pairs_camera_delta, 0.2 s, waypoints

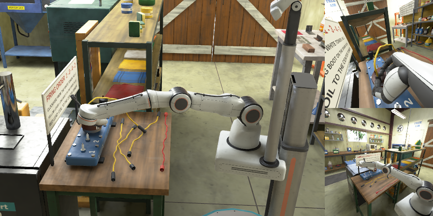R -401 63 1884, -57 39 73, 63 -36 69, 4, tips 27 48 154, 26 83 156, 9 64 89, -15 61 79, -31 60 72. Base. Camera 1007, 2 -90 -43

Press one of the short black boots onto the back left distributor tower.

position x=+0 y=+4 z=+3 rotation rx=-0.4 ry=+0.4 rz=-0.7 grip=+1 thumb thumb_x=+0 thumb_y=-1 thumb_z=+0 index index_x=+0 index_y=+1 index_z=+0 middle middle_x=+0 middle_y=+0 middle_z=+0 ring ring_x=+0 ring_y=+0 ring_z=+0 little little_x=+1 little_y=-1 little_z=+0 | base forward=+1 left=+0 turn_left=+0.0
